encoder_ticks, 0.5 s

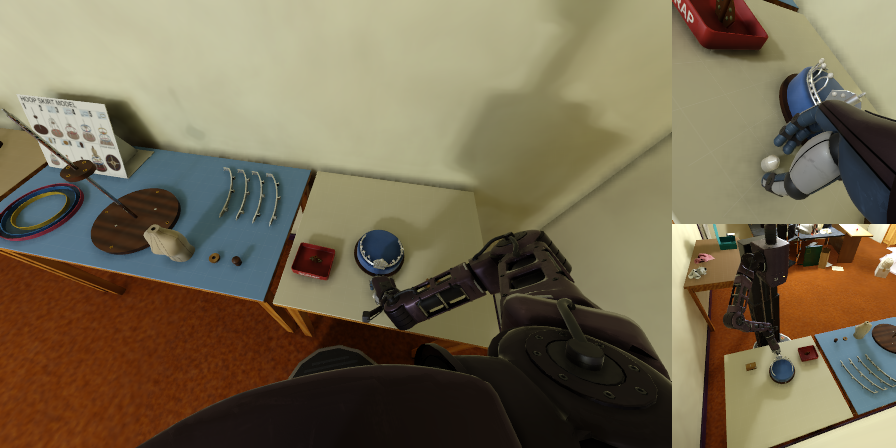R joints 48 46 -124 108 -14 -64 122, 319 -176 26, 0 0 -100, 100 -5 0, 29, tips 12 18 105, 20 60 106, 5 60 105, -8 34 55, -18 32 50. Torso joints 795. Base. Head -10 56. Camera 120 -15 754, 55 -9 -83, -17 -99 0
2599,2574,632,3276,1886,1316,3441,29,12,18,105,20,60,106,5,60,105,-8,34,55,-18,32,50,795,0,0,2048,1935,2685

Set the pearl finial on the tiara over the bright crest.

2562,2569,665,3244,1868,1331,3435,28,12,21,105,20,57,106,5,57,105,-8,34,55,-18,33,50,795,0,0,2048,1935,2683
